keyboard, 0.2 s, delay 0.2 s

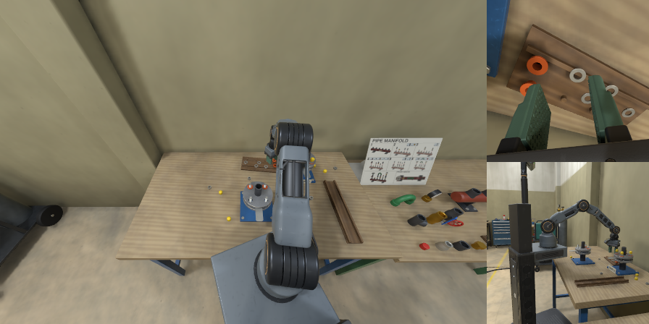R 167 681 640, -1 100 -1, -83 -1 -56, 39. Base. Head -21 48. Camera 1610, 0 74 67, 100 0 0

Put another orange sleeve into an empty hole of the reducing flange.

> d4 f10 w7 e1
